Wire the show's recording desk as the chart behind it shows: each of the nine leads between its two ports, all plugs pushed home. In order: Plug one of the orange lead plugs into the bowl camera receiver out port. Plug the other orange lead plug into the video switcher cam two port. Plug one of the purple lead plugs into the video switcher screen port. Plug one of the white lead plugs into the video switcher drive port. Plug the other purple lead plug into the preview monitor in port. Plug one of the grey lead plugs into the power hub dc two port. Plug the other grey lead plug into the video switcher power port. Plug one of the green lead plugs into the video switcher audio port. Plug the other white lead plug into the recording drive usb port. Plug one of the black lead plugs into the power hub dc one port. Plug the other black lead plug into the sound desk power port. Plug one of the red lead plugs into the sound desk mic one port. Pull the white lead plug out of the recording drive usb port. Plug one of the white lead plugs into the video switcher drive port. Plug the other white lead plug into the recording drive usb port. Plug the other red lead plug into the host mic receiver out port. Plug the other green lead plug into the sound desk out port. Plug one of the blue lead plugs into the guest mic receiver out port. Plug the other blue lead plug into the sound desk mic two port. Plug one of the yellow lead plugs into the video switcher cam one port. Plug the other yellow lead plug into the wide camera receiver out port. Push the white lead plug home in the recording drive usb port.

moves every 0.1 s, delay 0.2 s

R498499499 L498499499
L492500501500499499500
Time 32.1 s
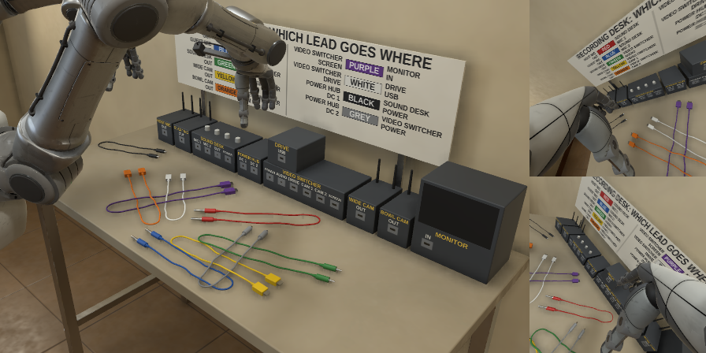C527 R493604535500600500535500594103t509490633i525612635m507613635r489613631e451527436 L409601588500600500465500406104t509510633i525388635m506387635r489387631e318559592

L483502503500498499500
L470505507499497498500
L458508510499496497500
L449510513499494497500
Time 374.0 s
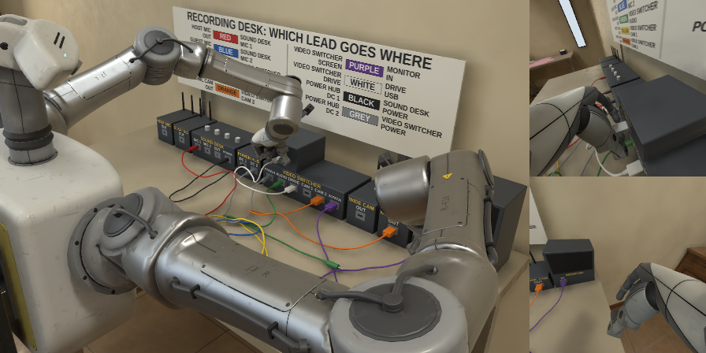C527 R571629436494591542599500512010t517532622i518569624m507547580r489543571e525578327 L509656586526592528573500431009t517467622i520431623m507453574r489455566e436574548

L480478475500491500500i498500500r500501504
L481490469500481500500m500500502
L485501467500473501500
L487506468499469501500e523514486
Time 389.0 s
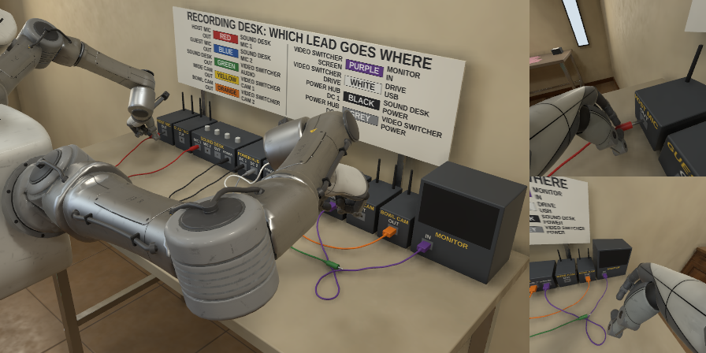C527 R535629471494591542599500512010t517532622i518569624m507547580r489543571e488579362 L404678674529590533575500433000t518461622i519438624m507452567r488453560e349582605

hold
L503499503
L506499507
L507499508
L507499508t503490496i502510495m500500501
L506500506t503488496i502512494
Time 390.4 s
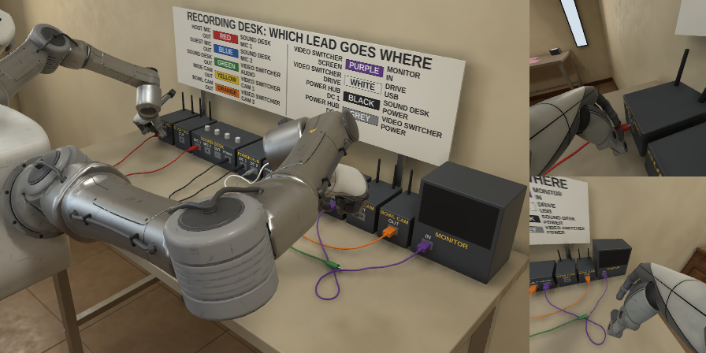C527 R535629471494591542599500512010t517532622i518569624m507547580r489543571e489578362 L409677679529590533575500434000t518461622i519440623m507452568r488453560e354586605

L501500502
L500500501
L499500500
hold
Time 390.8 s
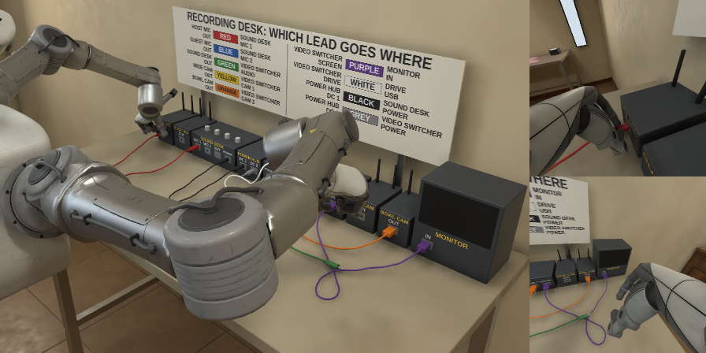C527 R535629471494591542599500512010t517532622i518569624m507547580r489543571e489578362 L410677680529590533575500433000t518461622i519440623m507452568r488453560e355586605

hold
Lt504484494i503514493
L499501500t501494498i501505498
Lt500501500i499500500
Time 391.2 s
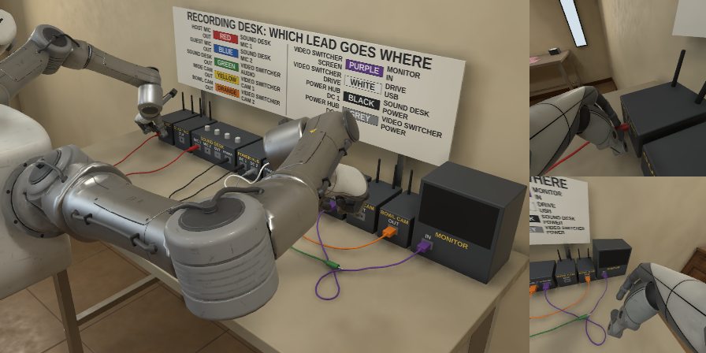C527 R535629471494591542599500512010t517532622i518569624m507547580r489543571e489579362 L410677680529590533575500433000t518461622i520440623m507452568r488453560e354586605

Li499499500
Lt500501500i499499500
L499501499t500501500i500499500
Lt500503500i499497500
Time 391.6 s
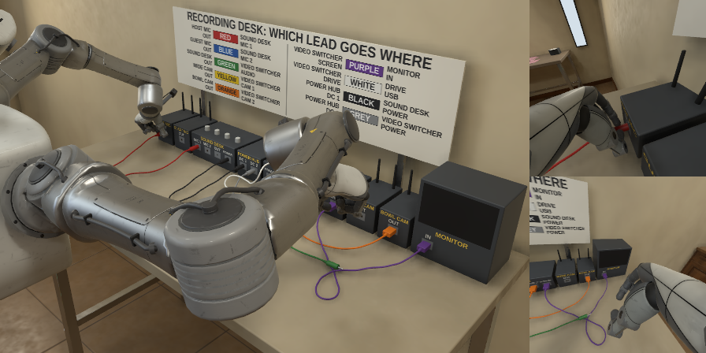C527 R535629471494591542599500512010t517532622i518569624m507547580r489543571e489579362 L410677680529590533575500433001t518463622i520438623m507452568r488453560e354586605

Lt499504500i499496500
hold
Lt500501500m500501504r500502503
Li500499500m500501507r500501505
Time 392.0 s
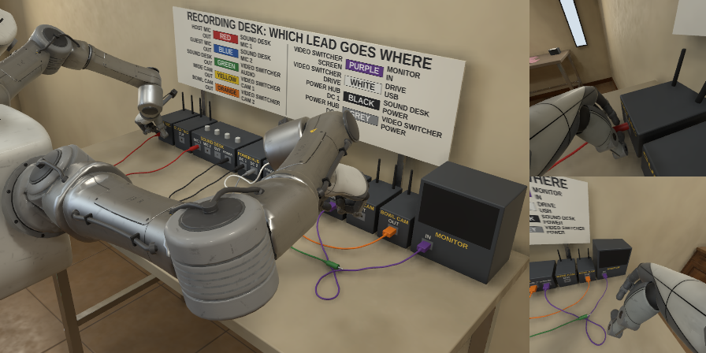C527 R535629471494591542599500512010t517532622i518569624m507547580r489543571e488579362 L410678680529590533575500433007t517466622i518434623m507452568r488453560e354586605

Lm500502508r501501506
L498499499m499500507r501501506
Lm499500505r500501505
L498498499r500502504
